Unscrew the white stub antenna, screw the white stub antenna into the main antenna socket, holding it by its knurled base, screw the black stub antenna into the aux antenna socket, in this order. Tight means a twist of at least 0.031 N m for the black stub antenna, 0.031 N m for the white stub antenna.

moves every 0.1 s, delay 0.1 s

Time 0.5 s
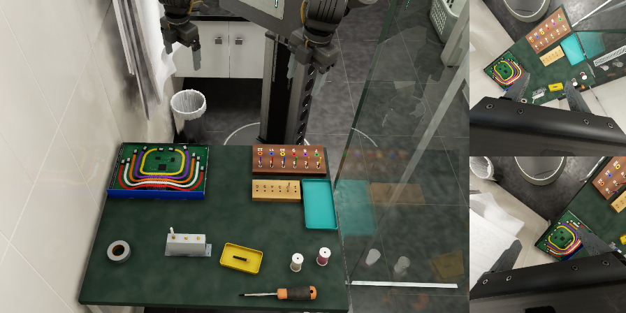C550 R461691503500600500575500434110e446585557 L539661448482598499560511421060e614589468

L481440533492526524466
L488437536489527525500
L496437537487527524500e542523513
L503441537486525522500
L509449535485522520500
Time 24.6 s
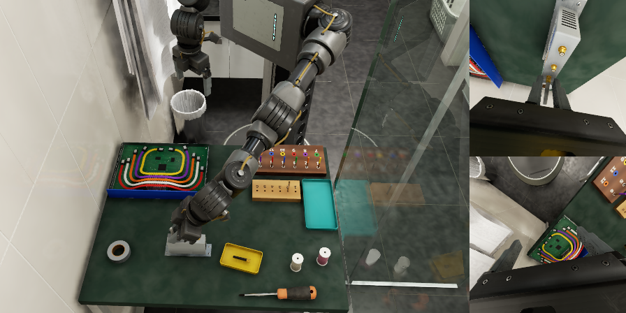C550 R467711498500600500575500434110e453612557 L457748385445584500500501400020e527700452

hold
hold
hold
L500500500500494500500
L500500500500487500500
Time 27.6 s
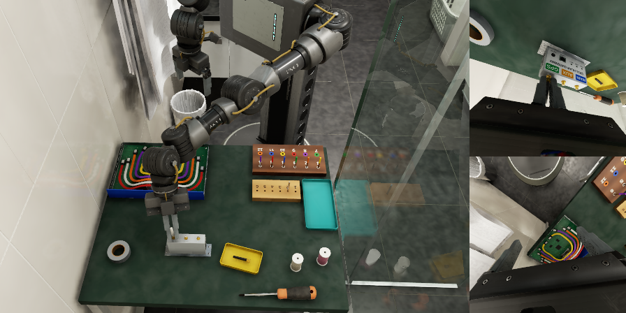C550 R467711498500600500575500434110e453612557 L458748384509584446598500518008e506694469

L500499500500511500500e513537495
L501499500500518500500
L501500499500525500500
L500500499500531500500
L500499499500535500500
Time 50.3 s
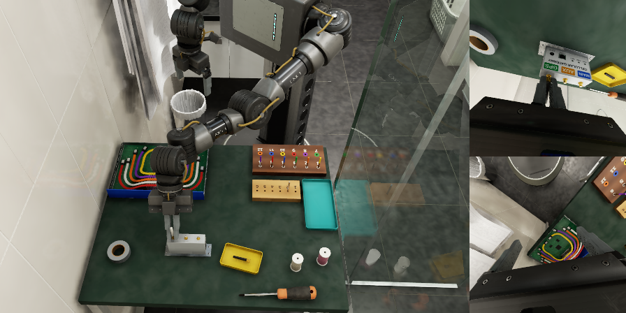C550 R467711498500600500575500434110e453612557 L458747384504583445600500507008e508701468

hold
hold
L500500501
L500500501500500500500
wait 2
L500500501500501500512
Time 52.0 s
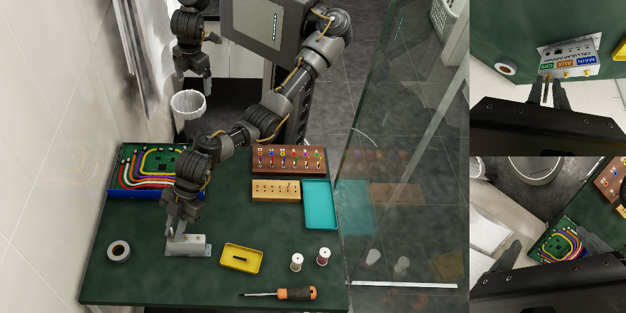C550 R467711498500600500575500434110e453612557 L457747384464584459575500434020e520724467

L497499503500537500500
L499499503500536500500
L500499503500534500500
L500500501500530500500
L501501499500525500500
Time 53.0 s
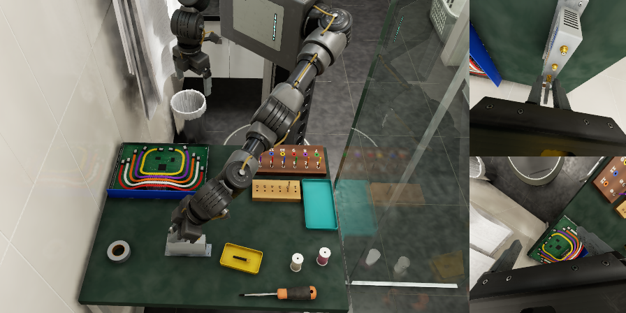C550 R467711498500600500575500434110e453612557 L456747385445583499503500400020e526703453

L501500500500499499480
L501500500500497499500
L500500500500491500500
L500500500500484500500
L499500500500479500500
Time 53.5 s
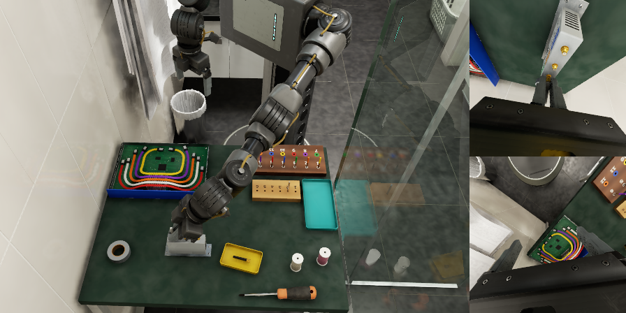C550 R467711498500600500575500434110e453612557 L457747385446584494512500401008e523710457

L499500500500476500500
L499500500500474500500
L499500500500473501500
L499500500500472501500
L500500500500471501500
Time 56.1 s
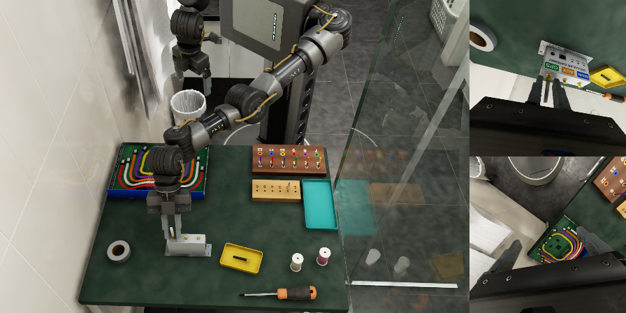C550 R467711498500600500575500434110e453612557 L458747384499584446600500497020e512710467

L500499500500534500500
L500500500500536500500
L499500500499537501500
L498501501499538501500
L497500503500538500500
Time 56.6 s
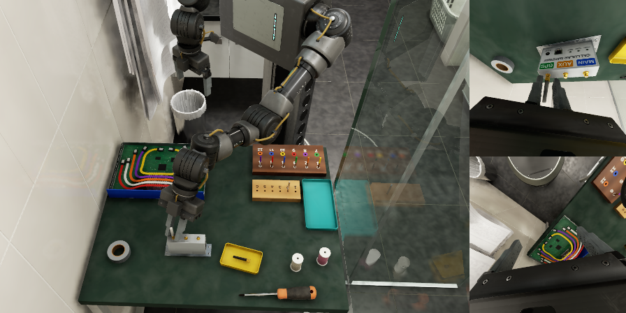C550 R467711498500600500575500434110e453612557 L457747384467584456580500439020e520724467

L497500503500537500500
L497499503500537500500
L499499503501536500500
L500499502501532500500
L501500499500528501500
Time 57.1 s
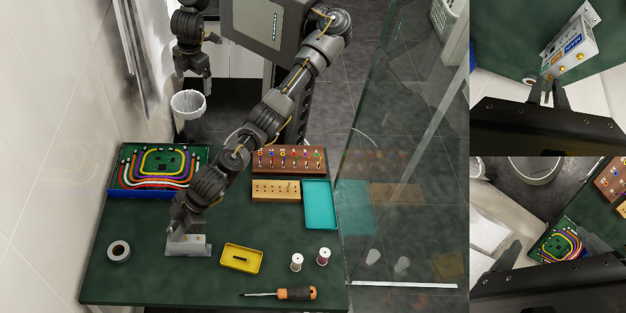C550 R467711498500600500575500434110e453612557 L457747385447584489521500402020e522713459

L500501499500520501500
L501499500
L501499501500502500500
hold
L500500500
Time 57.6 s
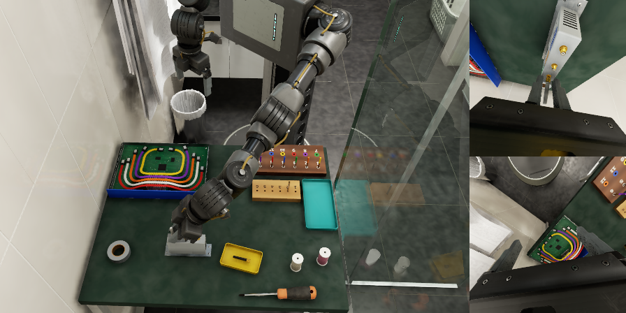C550 R467711498500600500575500434110e453612557 L457747385445584498503500400020e526703453

L500501500500500500480
L500500500500499500500
L500500500500497500500
L500500500500491500500
L500500500500484500500
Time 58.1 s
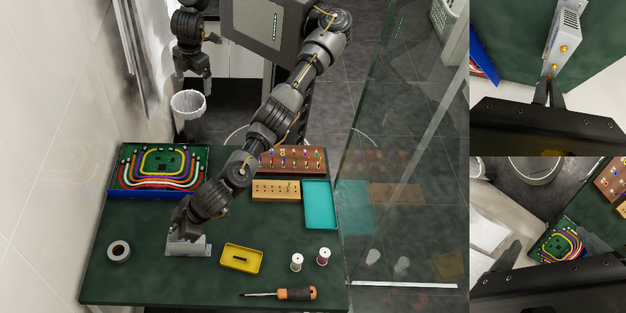C550 R467711498500600500575500434110e453612557 L457747385445584497506500400008e525707455

L500500500500479500500
L500499500500476500500
L499499500501474500500
L499499500501473501500
L500500500500472501500
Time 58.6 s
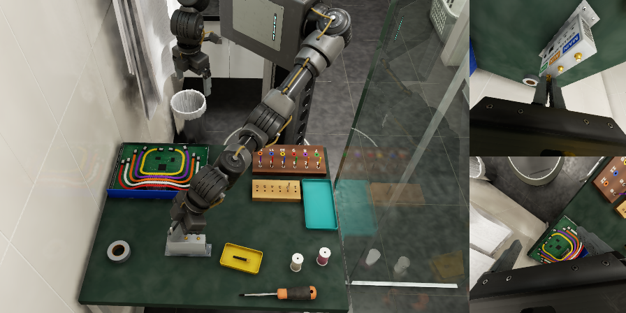C550 R467711498500600500575500434110e453612557 L457747385452584475545499411008e521721464

L500500500500471501500
L501500500501471501500
L501500499501470501500
L502500499501470501500
L502500499500471501500
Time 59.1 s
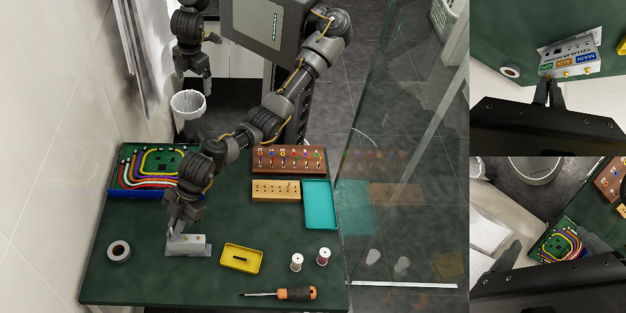C550 R467711498500600500575500434110e453612557 L457747384471584454584499445008e520723466

L502500499500471501500
L502500499500472501500
L502499500501473501500
L502499500501474500500
L501500500500477500500
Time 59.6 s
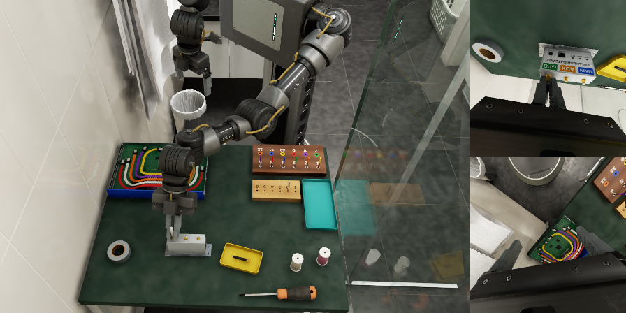C550 R467711498500600500575500434110e453612557 L458747384495584446600500491008e512709467

L500500500500481500500
L500500500500489500500e490472503
hold
L500500500
hold
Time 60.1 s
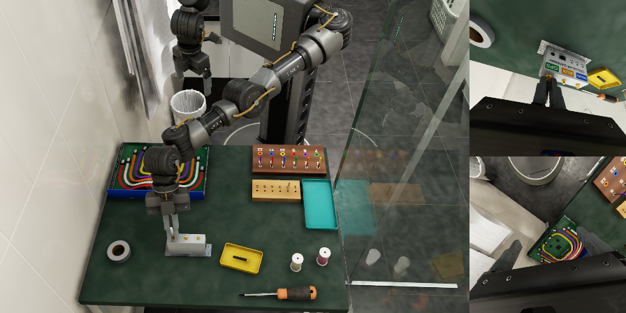C550 R467711498500600500575500434110e453612557 L458747384508584446599499513008e507697468

hold
L500500500500501500512
L500500500500503500500
L500500500500512501500
L500499500501521501500
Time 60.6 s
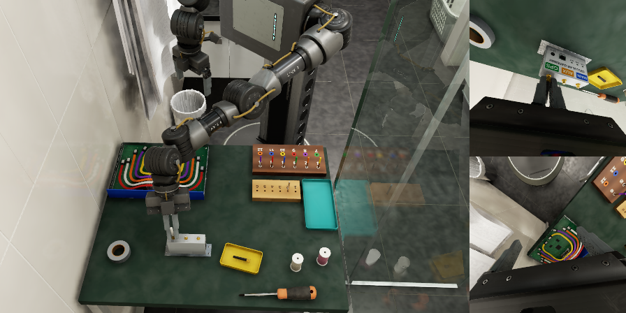C550 R467711498500600500575500434110e453612557 L457747384503584445600500506020e508703468

L502500499501528500500
L501499498500532500500
L500500500499535500500
L499500501499537500500
L498501502500538500500
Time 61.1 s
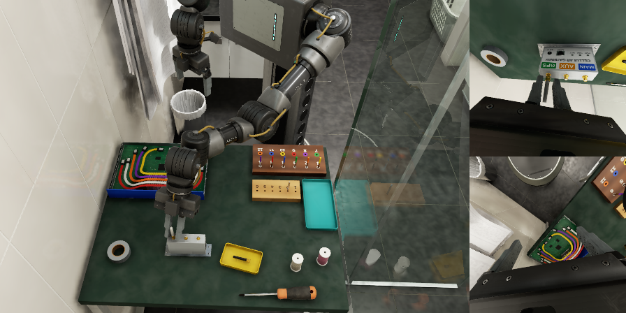C550 R467711498500600500575500434110e453612557 L457747384476584451590500457020e519723466

L498500502500538500500
L497500502500538501500
L497499502500537501500
L498499503500535500500
L500499503500534500500
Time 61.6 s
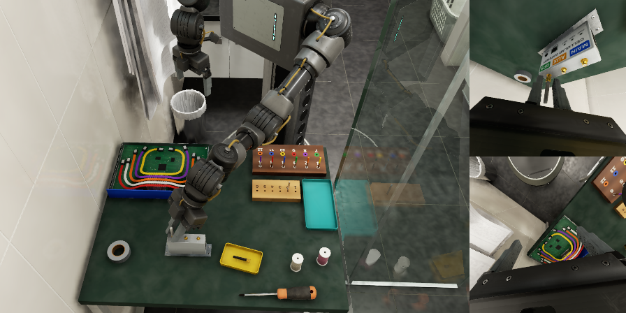C550 R467711498500600500575500434110e453612557 L456747385451584476543500410020e520718463

L500500501500530500500
L501501499500525500500
L501500499501515500500
hold
hold
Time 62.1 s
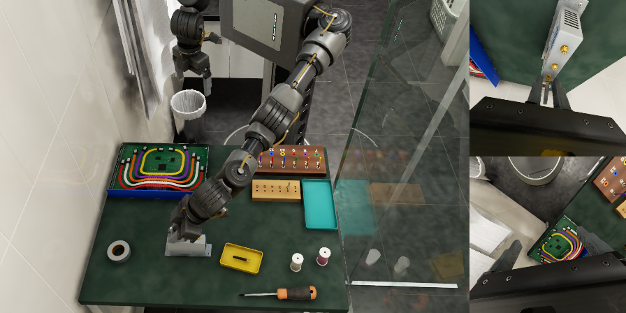C550 R467711498500600500575500434110e453612557 L457747385446584499502500400020e526701452

hold
hold
L501500500500498500480
L501500501500496501500
L500501501500491500500
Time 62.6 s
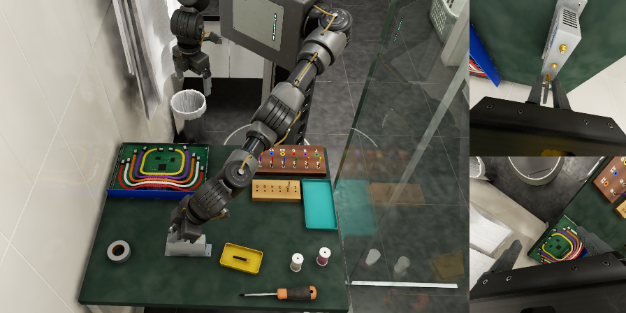C550 R467711498500600500575500434110e453612557 L457747385446584498504500400016e525705454

L500500500500485500500
L500500500500480500500
L499500500500476500500
L499500500500474500500
L499500500500473501500
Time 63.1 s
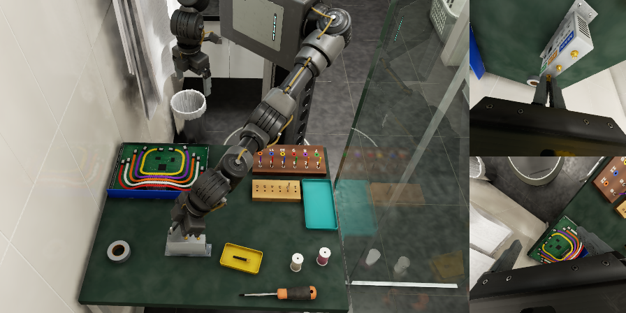C550 R467711498500600500575500434110e453612557 L457747385450584480536500407008e521719463

L499500500500472501500
L500500500500471501500
L500500499501471501500
L501500499501470501500
L501500499500470501500
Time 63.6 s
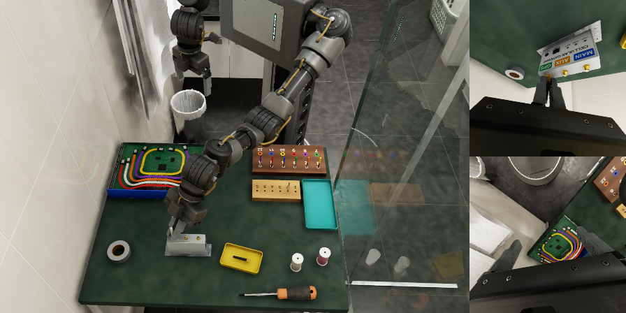C550 R467711498500600500575500434110e453612557 L457747384466584458577499436008e521724466

L502500499500470501500
L501500499501471501500
L501500499501472501500
L502500499500473501500
L502500500500474500500
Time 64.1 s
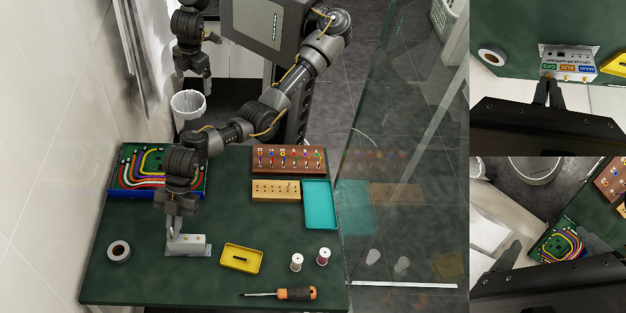C550 R467711498500600500575500434110e453612557 L458747384491584446598500482008e514713466

L501500500500478500500
L500500500500482501500
L500500500501489501500
L500501500501495500500
hold
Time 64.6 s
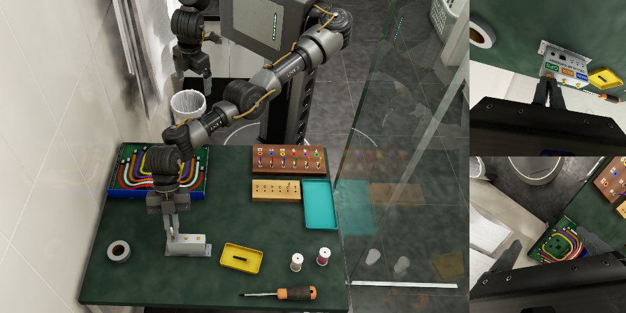C550 R467711498500600500575500434110e453612557 L458747384507584446599500513008e506697469

hold
hold
L500501500500501500512
L500500500500504500500
L500500500500512500500
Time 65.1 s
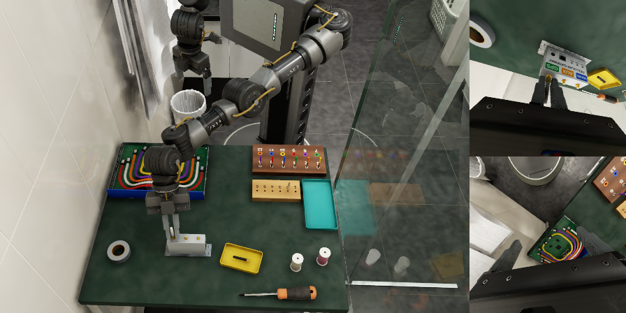C550 R467711498500600500575500434110e453612557 L458747384506584446599500511020e507698469

L502499499500520500500
L502499499500528500500
L501499498500532500500
L500500499500535500500
L499500500500536500500
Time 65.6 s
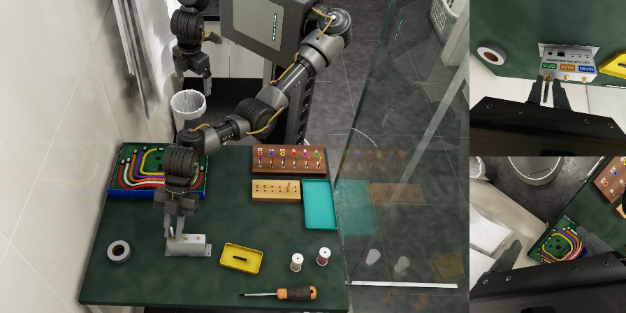C550 R467711498500600500575500434110e453612557 L458747384480584450593500463020e517719467

L498500501500538500500
L498500502500538501500
L497500503500538501500
L498500503500537500500
L498499503500536500500
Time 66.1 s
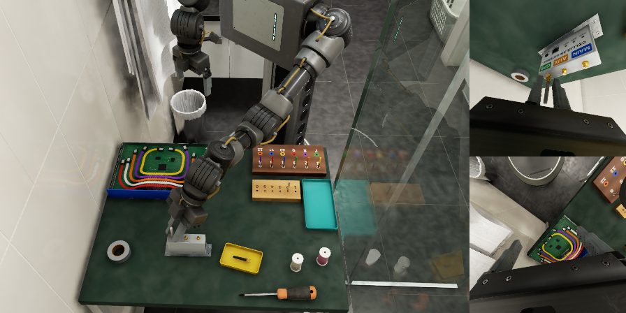C550 R467711498500600500575500434110e453612557 L457747385453584473549500413020e519721465

L500499503500534500500
L500500501500530501500
L501501499500524501500
L501500499500514500500
L501499500500506500500
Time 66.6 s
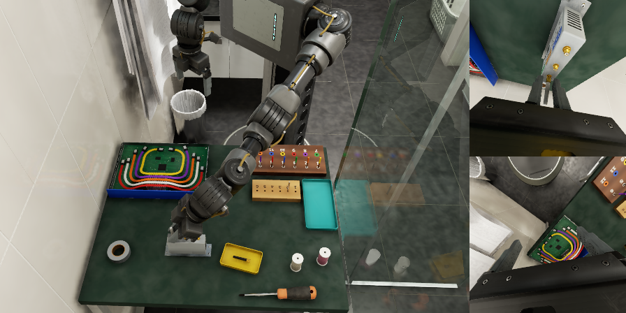C550 R467711498500600500575500434110e453612557 L457747385445584498504500400020e525704454

hold
hold
hold
L500500500500498500480
L500500500500496500500
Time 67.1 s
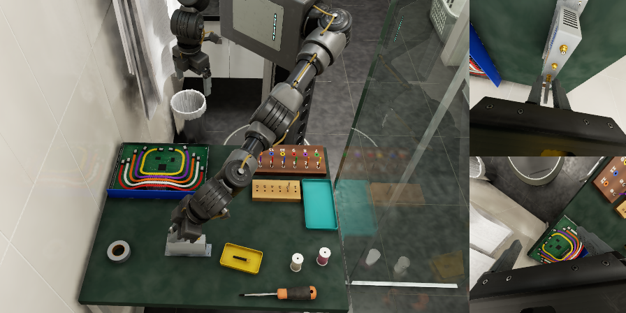C550 R467711498500600500575500434110e453612557 L457747385445584498504500400015e525704454

L500500500500491500500
L500500500500485500500
L500500500500479500500
L500499500500476500500
L500499500501474500500
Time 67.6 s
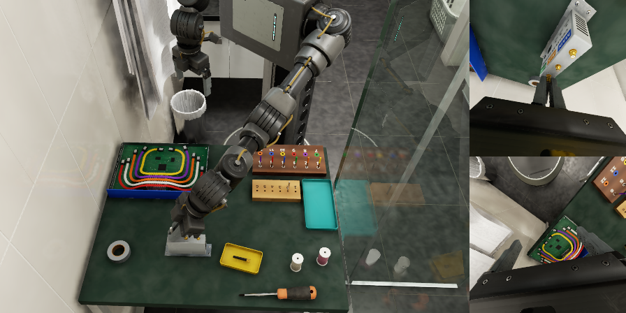C550 R467711498500600500575500434110e453612557 L457747385450584480536499407008e521717462

L500500500501473501500
L500500500500472501500
L500500500500471501500
L501500500501471501500
L501500499501470501500
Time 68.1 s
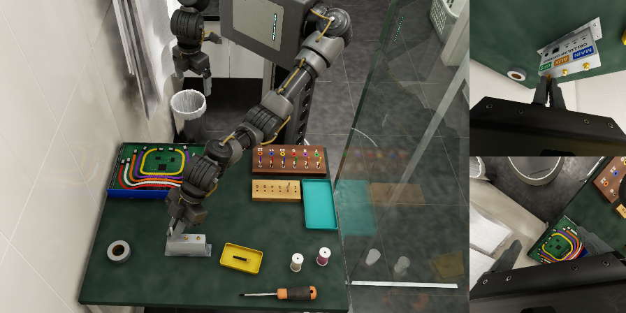C550 R467711498500600500575500434110e453612557 L457747384466584458577499436008e520724467

L502500499501470501500
L502500499500470501500
L502500499500471501500
L502500499501472501500
L502499500501473501500
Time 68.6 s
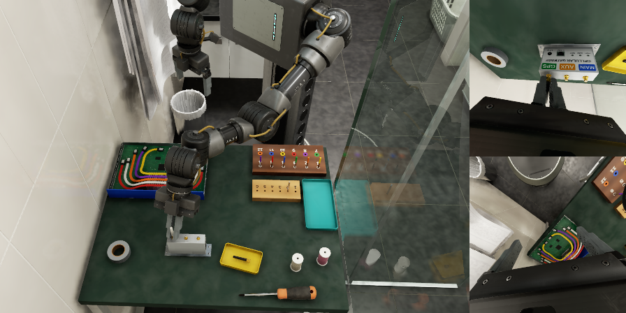C550 R467711498500600500575500434110e453612557 L458747384491584446598500483008e515716466

L502499500500475500500
L501500500500477500500
L500500500500481500500
L500500501500489500500
hold
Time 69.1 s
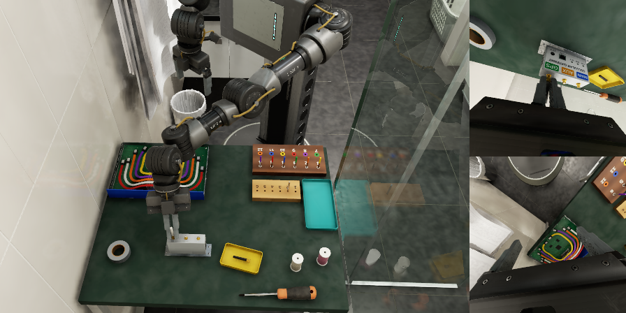C550 R467711498500600500575500434110e453612557 L458747384507583445599500513008e506696469

L500500500501499500500
hold
hold
hold
L500500500500501501512e503510499
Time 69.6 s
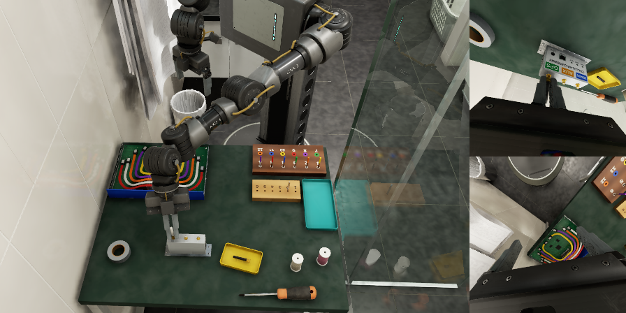C550 R467711498500600500575500434110e453612557 L458747384508584446599499514008e506695469

L500500500500504501500e505518498
L500500500500512500500e511533497
L501499500500521500500
L501499499500528500500
L501499498500532500500
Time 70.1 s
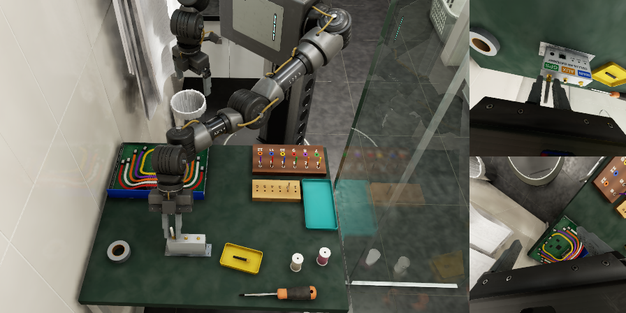C550 R467711498500600500575500434110e453612557 L457747384490584447598500481020e513712467

L500500499500535500500
L500501500500537500500
L498500502500538501500
L498500502500538501500
L497500503500538500500
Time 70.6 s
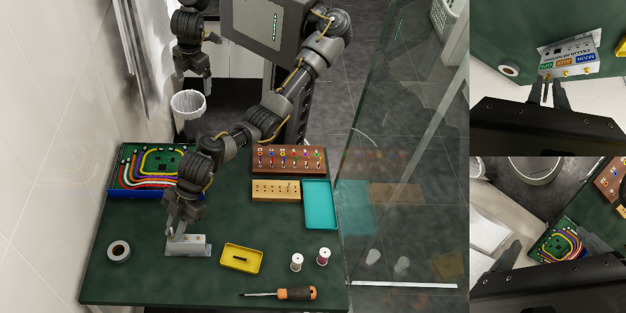C550 R467711498500600500575500434110e453612557 L457747384461584462571500429020e520724467

L497500503500537500500
L498499503500536501500
L500499502500534501500
L500500501500530500500
L501501499500525500500
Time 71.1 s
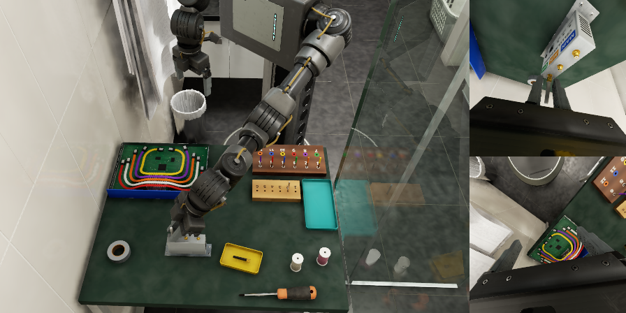C550 R467711498500600500575500434110e453612557 L456747385446584491516500401020e523711458

L501500499500515500500
hold
hold
hold
hold
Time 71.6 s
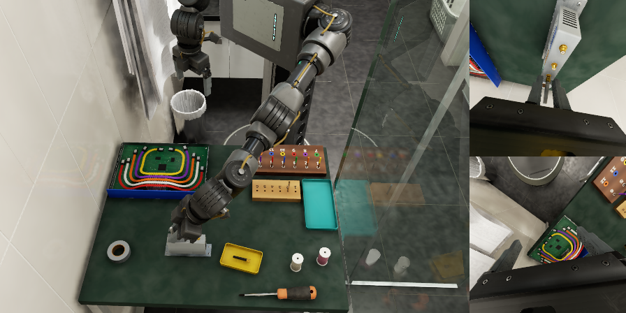C550 R467711498500600500575500434110e453612557 L457747385446584498503500400020e526702453

L500500500500498500480
L501500500500496501500
L500500501500491500500
L500500501500485500500
L500500500500480500500
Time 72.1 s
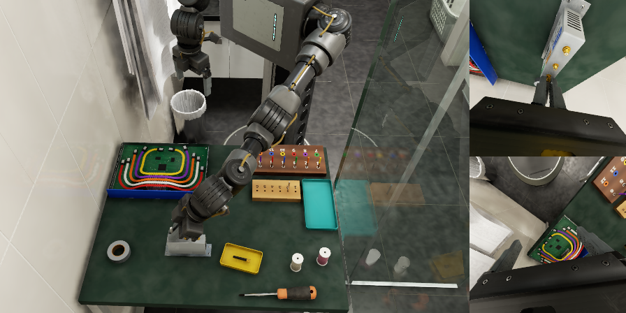C550 R467711498500600500575500434110e453612557 L457747385446584492515500401008e523711457

L499500500500477500500
L499500500501474500500
L499500500501473501500
L499500500500472501500
L500500500500471501500
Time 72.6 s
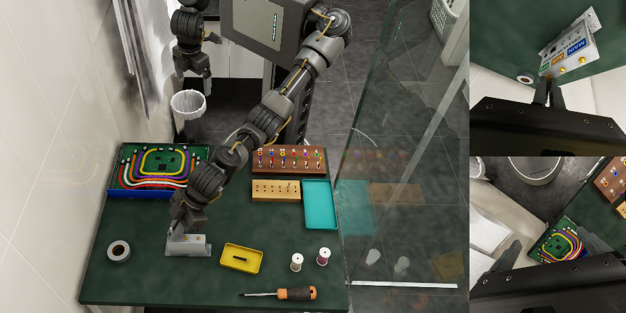C550 R467711498500600500575500434110e453612557 L457747385456584468557499418008e520723466

L500500499500471501500
L501500499501471501500
L501500499501471501500
L501500499501471501500
L502500499500472501500
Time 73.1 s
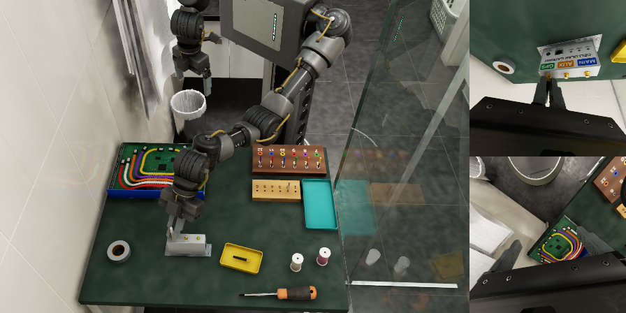C550 R467711498500600500575500434110e453612557 L457747384477584450591500458008e519722466

L502500499500472501500
L502499499500473501500
L502499500501475500500
L501500500500478500500
L500500500500481500500
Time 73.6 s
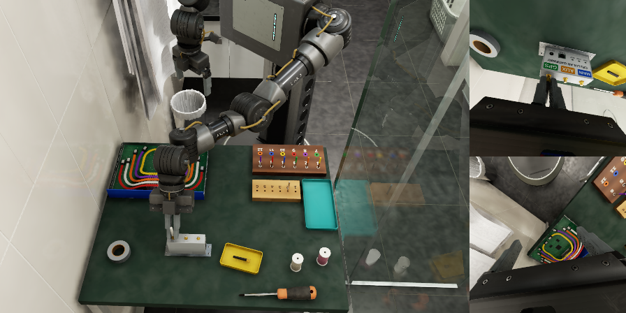C550 R467711498500600500575500434110e453612557 L458747384501584445600500502008e510706468

L500500500500489501500
hold
L500500500501499500500
hold
hold
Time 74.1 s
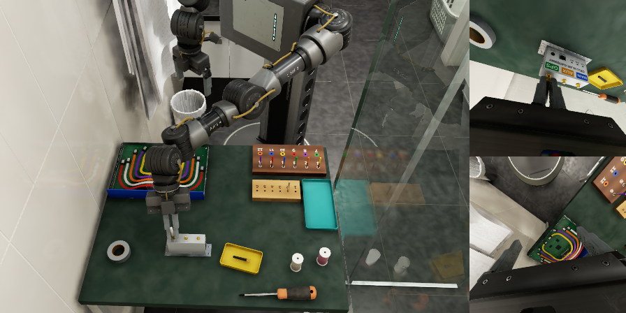C550 R467711498500600500575500434110e453612557 L458747384507584446599500512008e507698469

hold
L500500500500501500512
L500500500500504500500
L500500500500512500500
L501499500500520500500
L501500499500527500500
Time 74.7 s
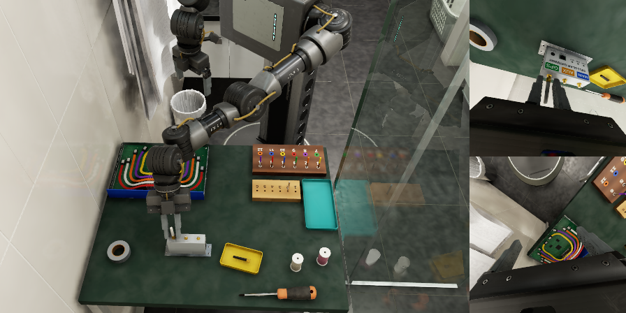C550 R467711498500600500575500434110e453612557 L458747384498584446600500496020e510708468

L501499499500532500500
L500500499500535500500
L499500500500536501500
L498500502500537501500
L498500502499538500500
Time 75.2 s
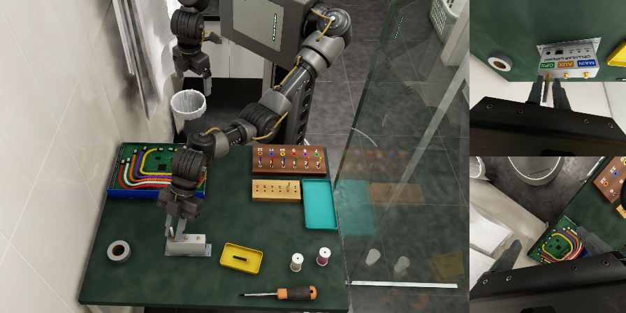C550 R467711498500600500575500434110e453612557 L457747384470584455583500444020e519723467

L497500503500538500500
L497500503500537500500
L498499503500535501500
L500499502500533501500
L500500501500529500500
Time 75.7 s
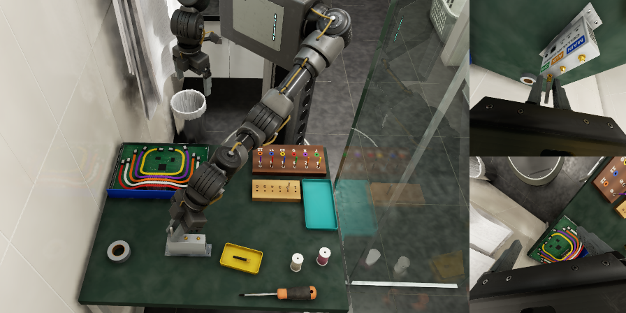C550 R467711498500600500575500434110e453612557 L456747385448584482532500405020e521715461

L501501499500525500500
L501500499500515500500
hold
hold
hold
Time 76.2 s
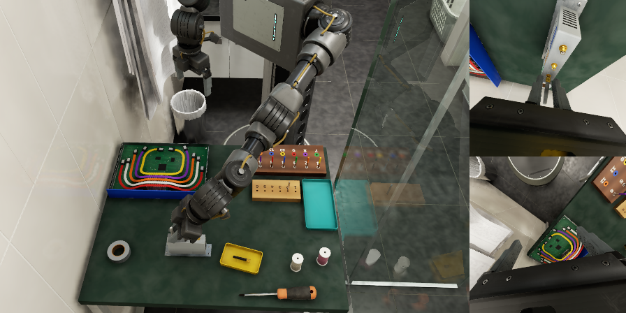C550 R467711498500600500575500434110e453612557 L457747385445584498503500400020e526703453

hold
L500500500501499500480
L500500500501497500500
L501499500500491500500
L500500501500484500500
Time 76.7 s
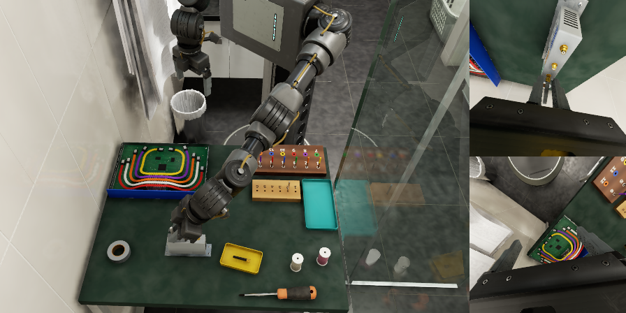C550 R467711498500600500575500434110e453612557 L457747385445584497506501400009e524707455

L500500500500479500500
L500500500500477500500
L500500500500475500500
L500500500500473501500
L500500500500472501500
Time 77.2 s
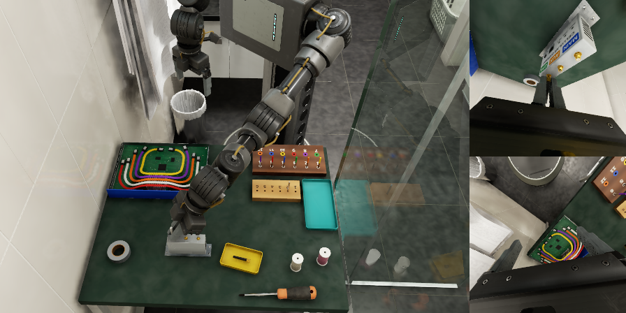C550 R467711498500600500575500434110e453612557 L457747385453584473548500413008e520721465

L500500500500471501500
L501500500501470501500
L501500499501470501500e497498503
L501500499501471501500
L502500499501471501500
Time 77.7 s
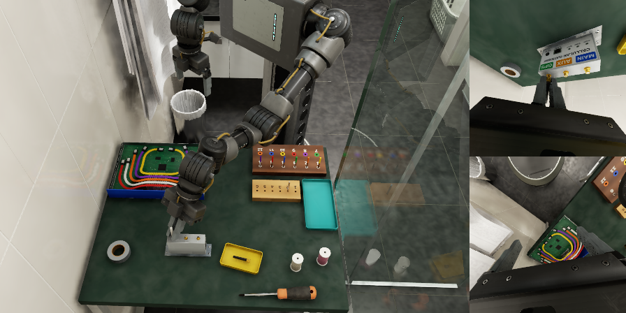C550 R467711498500600500575500434110e453612557 L457747384470584454583499444008e519723467

L502500499500471501500
L502500499500472500500
L502499500501474500500
L502499500501475501500
L501500500500478501500
